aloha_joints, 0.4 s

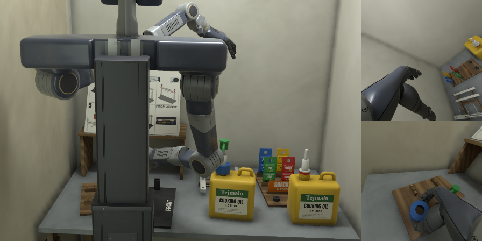R joints 12 22 -61 60 57 -40 -19, 405 96 38, -29 28 -91, 69 72 0, 50, tips 15 13 124, 24 77 125, 7 78 125, -10 40 62, -21 39 56. L joints -43 101 -13 15 26 -67 -40, 560 -318 582, 36 -10 -93, -14 98 -16, 96, tips 15 12 123, 21 -106 124, 4 -106 125, -13 -107 122, -28 -104 102. Torso joints 698. Base. Camera -1290 -114 859, 96 -3 -28, -2 -100 2
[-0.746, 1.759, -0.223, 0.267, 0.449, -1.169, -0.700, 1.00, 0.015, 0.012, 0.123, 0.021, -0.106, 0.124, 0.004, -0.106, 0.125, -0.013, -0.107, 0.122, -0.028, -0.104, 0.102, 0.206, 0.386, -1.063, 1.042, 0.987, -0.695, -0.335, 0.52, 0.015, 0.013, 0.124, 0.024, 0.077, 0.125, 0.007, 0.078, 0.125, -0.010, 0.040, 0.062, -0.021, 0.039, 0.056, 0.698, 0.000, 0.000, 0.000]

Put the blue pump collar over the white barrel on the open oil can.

[-0.746, 1.758, -0.223, 0.268, 0.448, -1.169, -0.700, 1.00, 0.015, 0.012, 0.123, 0.021, -0.106, 0.124, 0.004, -0.106, 0.125, -0.013, -0.107, 0.122, -0.028, -0.104, 0.102, 0.263, 0.369, -1.065, 1.158, 0.907, -0.780, -0.262, 0.36, 0.016, 0.022, 0.124, 0.023, 0.073, 0.125, 0.007, 0.073, 0.124, -0.010, 0.040, 0.059, -0.020, 0.039, 0.053, 0.698, 0.000, 0.000, 0.000]
